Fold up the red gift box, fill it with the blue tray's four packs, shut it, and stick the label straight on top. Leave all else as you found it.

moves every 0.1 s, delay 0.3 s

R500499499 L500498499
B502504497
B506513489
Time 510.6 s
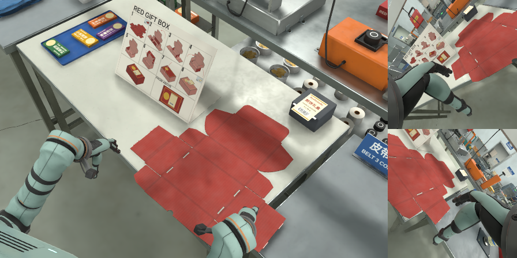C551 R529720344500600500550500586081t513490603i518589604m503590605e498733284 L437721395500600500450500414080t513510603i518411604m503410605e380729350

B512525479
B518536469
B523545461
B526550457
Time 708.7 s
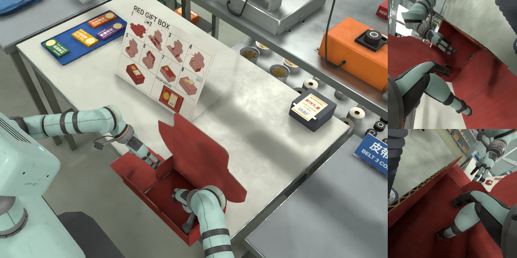C551 R492764381502600503435499576071t513497604i518581605m504579605e517725292 L461756419519596519420504560080t513511603i518411604m503412605e364723424

Rt501505500 L529500500503500497500m500498499
L518499501
L506499500500500499500
Ri500501500
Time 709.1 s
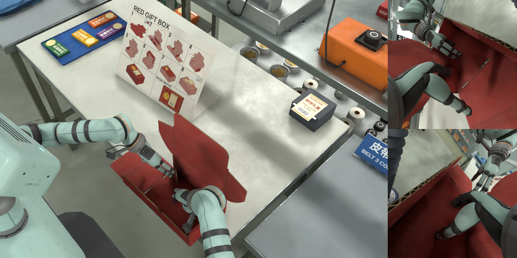C551 R492764381502600503435499576070t513497605i518580605m504580605e517725292 L473756413523595523420504560080t513511603i518411604m504411606e374727422

L498496501m499498500
Rm499506501 L494481500
Rt501505501 L489465498499500501500
L479465495496500504500
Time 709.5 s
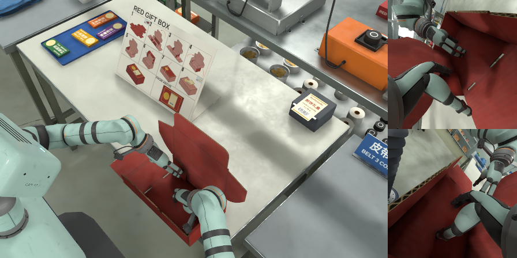C551 R492764381502600504435499576070t513498604i518580605m504580605e517725292 L477756414524594524420505560080t513511603i518411604m504410605e378728422

L470472494492500508500
L465482494488500512500m500501500e481478514
Rt501505501 L462491494487500513500
L457495494487501512500
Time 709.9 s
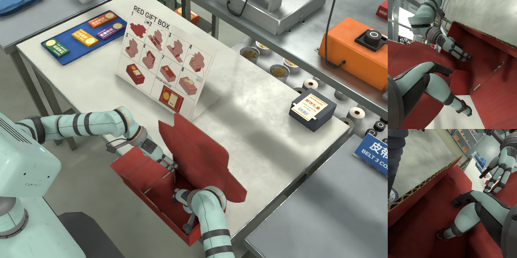C551 R492764381502600504435498576070t513498604i518581605m504580605e517725292 L472745413522595522420505560080t513511603i518411604m503409605e375722427

L452497493489501511500
L449499492493500508500
L449503492496500505500e452486489
L459515493497500503500
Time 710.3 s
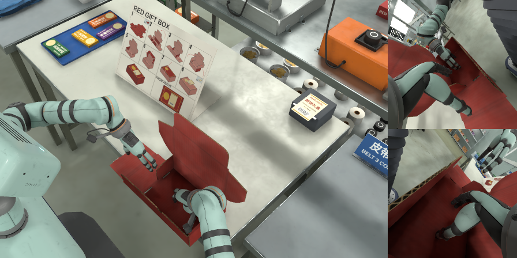C551 R492764381502600504435498576070t513498604i518581605m504580605e517725292 L457740410508599508420502559080t513511603i518411604m503410605e365713432

L473527496
Rt501505502m499507501 L490532502
L505530508
Rm499507500 L518519514
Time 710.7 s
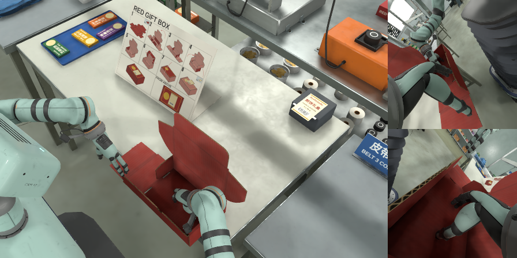C551 R492764381502600504435499576070t512498604i518581605m503580605e517725292 L434743406499600498420500559080t513511603i518411604m503410605e346707427

Rt501503501i499499500m500504500 L527506518
Rt501510501i499493501m500498500 L532500514e532510509
Rt501521500i499486501m500493500 L534498506e534511507
Rt501530499i500482500m500490500 L534497496e534510505
